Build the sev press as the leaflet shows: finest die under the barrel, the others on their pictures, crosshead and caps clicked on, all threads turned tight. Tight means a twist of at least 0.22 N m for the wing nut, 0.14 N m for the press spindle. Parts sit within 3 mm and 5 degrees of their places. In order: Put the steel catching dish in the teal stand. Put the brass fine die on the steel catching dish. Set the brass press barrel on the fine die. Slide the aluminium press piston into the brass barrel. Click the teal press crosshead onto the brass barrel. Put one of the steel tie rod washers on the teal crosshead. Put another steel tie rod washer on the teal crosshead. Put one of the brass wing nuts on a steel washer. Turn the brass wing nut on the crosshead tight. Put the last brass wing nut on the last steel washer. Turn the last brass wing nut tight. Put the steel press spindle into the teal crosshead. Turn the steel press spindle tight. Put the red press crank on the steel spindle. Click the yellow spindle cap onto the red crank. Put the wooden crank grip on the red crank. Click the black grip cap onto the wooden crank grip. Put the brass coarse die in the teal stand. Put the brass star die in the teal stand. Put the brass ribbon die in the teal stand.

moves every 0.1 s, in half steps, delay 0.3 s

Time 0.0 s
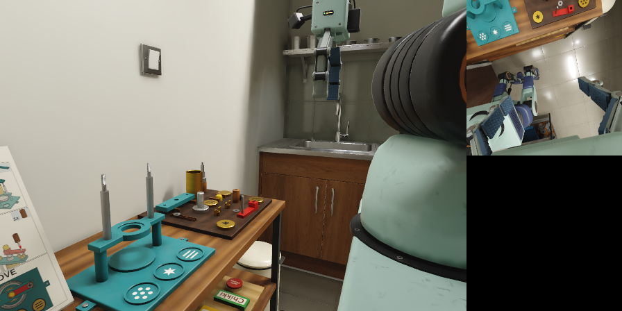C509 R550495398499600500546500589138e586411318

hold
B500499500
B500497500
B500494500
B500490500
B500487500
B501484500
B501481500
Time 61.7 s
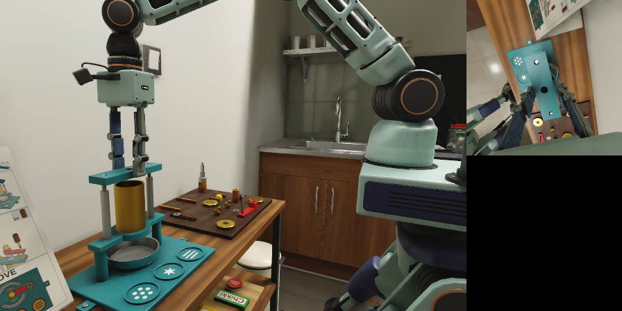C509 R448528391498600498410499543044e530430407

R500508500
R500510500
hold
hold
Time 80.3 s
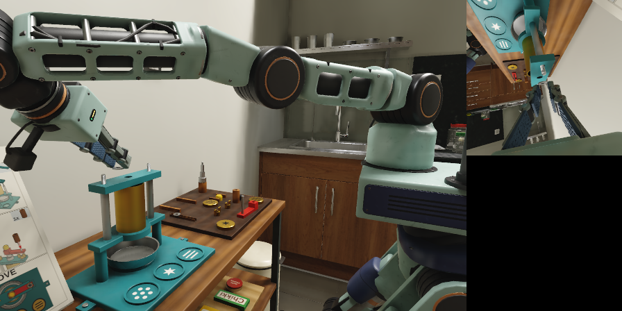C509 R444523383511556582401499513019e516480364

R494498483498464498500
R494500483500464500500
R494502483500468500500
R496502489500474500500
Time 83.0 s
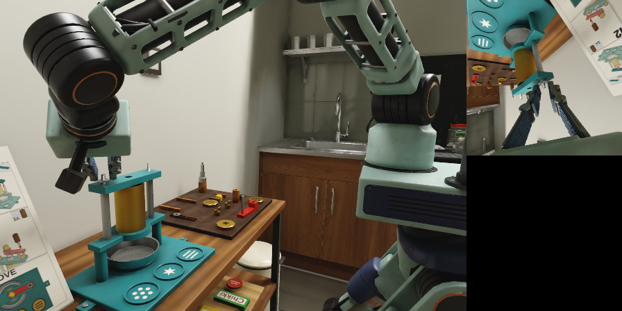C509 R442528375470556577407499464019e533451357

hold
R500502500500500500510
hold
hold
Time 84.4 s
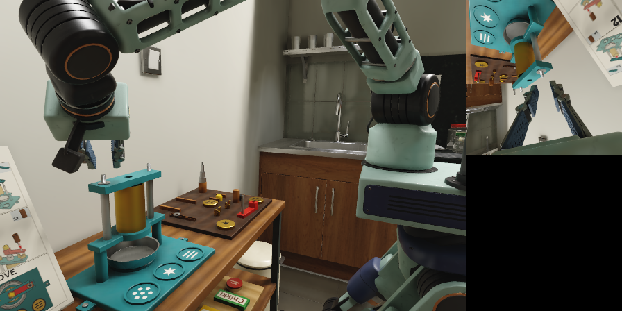C509 R443519378474558578405498470029e534447360

R521506571480556500500
R520512569480558502500
R520514569480558504500
R518520568481558506500
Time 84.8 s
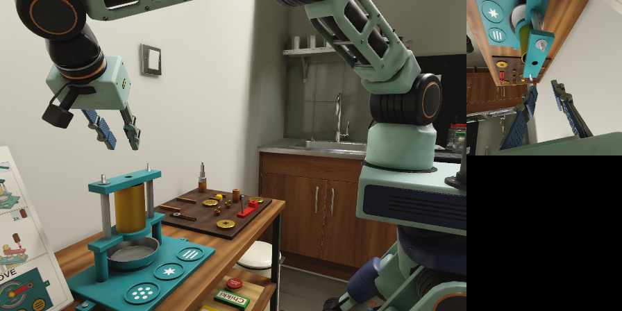C509 R447516393503568573400498506035e525450370

R520522567482558510500
R518524568482558512500
R518524566484556513500
R515528564485556515500
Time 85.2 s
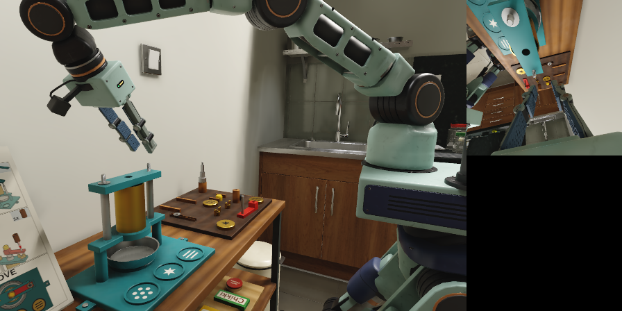C509 R450520408528579554413498549035e517455384

R517530562485556517500
R517532562488558519500
R515534560490558519500
R514538556492556520500
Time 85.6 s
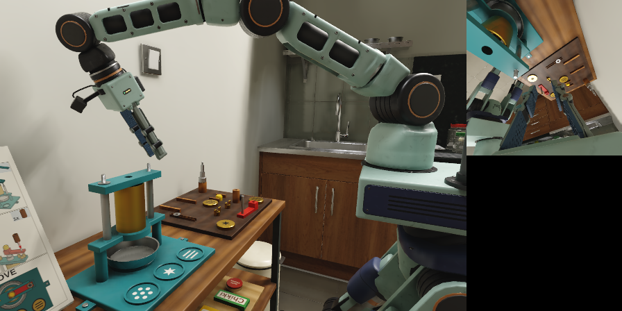C509 R454526422537588529441498581035e515453399

R513542554496556521500
R513548552499556523500
R511552551499556523500
R509554545501556522500
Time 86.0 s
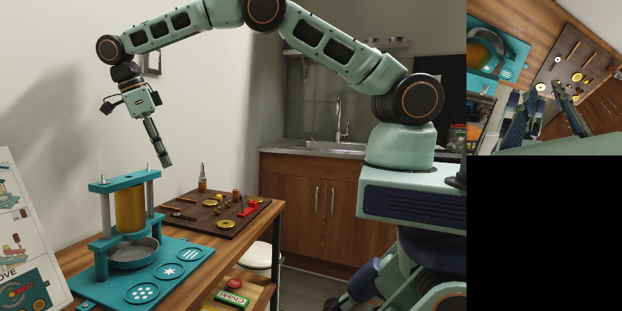C509 R457534435531595508481498598035e518447411

R508558539504556522500
R505562532506556521500e510486498
R506568529508556521500
R505572524510550516500
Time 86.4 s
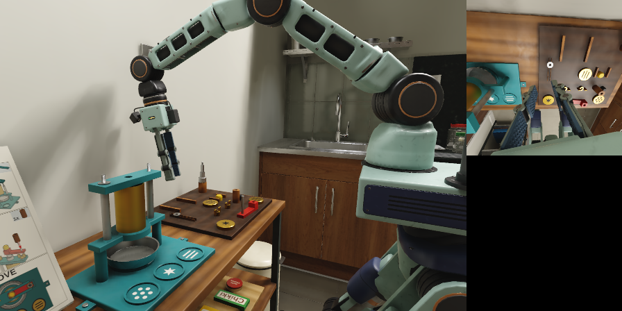C509 R458546445516599498524498597035e522443417

R504574518509542514500
R502566510506526509500
R501550506505514505500
R500532502
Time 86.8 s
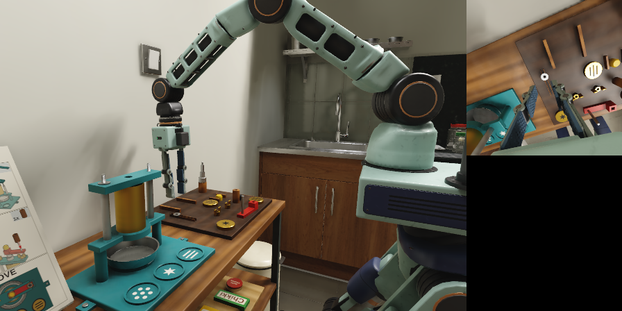C509 R459562451502600500559499581035e521443416

R500518500
R500508500
hold
hold
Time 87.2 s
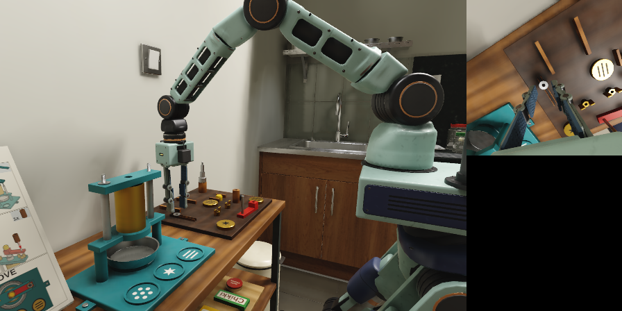C509 R459570451500600502564499577035e519446416

hold
R498510500498498500500
R498518498498498502500
R500520498498498502500
R500514498
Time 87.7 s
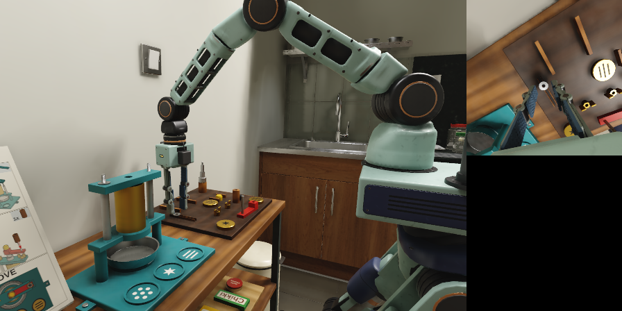C509 R459570451500600501564499577035e519447416

hold
hold
R500500500500500500465
hold
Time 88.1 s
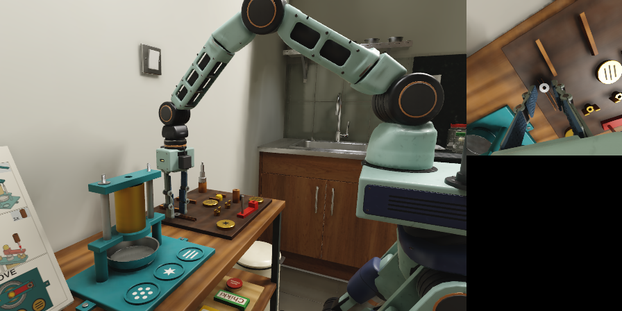C509 R459574451499600500563500578035e518448417

hold
hold
hold
hold
